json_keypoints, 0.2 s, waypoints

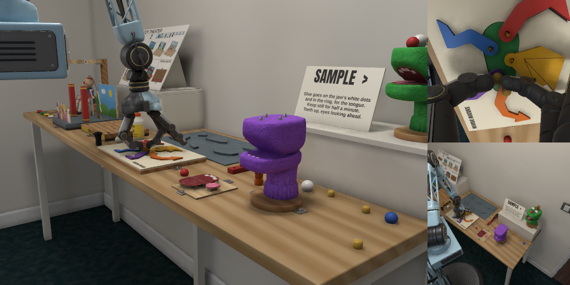R 371 435 31, 5 1 -100, 99 13 5, 8, tips 0 -18 158, 30 119 162, 0 13 160, -30 116 164. Camera 186 -746 313, 32 92 -22, 94 -33 -1
{"arm": {"points": [365.0, 433.6, 151.0, 357.4, 433.0, 30.4, 385.2, 436.6, 31.9], "thumb": [0.0, -18.4, 158.2], "index": [30.3, 119.3, 161.8], "middle": [0.0, 13.0, 160.0], "ring": [-30.3, 115.9, 164.1]}}

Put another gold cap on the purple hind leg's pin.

{"arm": {"points": [365.1, 433.8, 151.4, 358.6, 433.3, 30.9, 384.1, 436.6, 32.3], "thumb": [0.0, -17.7, 157.3], "index": [30.3, 120.0, 161.5], "middle": [0.0, 11.9, 159.4], "ring": [-30.3, 115.8, 164.2]}}
